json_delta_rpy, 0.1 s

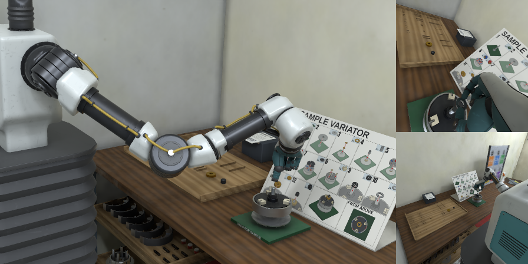R 526 -436 144, -7 13 -99, 75 66 3, 9, tips 18 29 107, 18 63 108, 6 44 67, -10 41 60, -21 40 54. Base. Camera -521 -1460 761, 57 76 -32, 81 -59 4

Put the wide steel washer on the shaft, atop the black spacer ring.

{"arm": {"position": {"x": 0.8, "y": 0.1, "z": -0.3}, "grip": 0.00}}
